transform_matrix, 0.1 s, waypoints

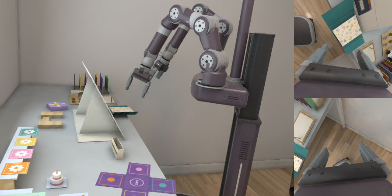R 416 -291 977, 44 -15 -88, -35 -94 -1, 94. L 456 4 935, 29 10 -95, 95 -14 27, 94. Base. Camera 80 1408 1278, 21 -95 -25, -97 -24 9
right matrix: 0.825 -0.350 0.443 0.416 -0.315 -0.937 -0.152 -0.291 0.468 -0.014 -0.883 0.977; gripper: 0.094
left matrix: 0.106 0.952 0.287 0.456 0.985 -0.141 0.103 0.004 0.139 0.272 -0.952 0.935; gripper: 0.094
base: 0.000 0.000 0.000

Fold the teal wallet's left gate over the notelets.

right matrix: 0.826 -0.349 0.443 0.416 -0.315 -0.937 -0.152 -0.290 0.468 -0.014 -0.883 0.977
left matrix: 0.640 0.630 0.440 0.488 0.562 -0.774 0.291 0.043 0.524 0.062 -0.850 0.955
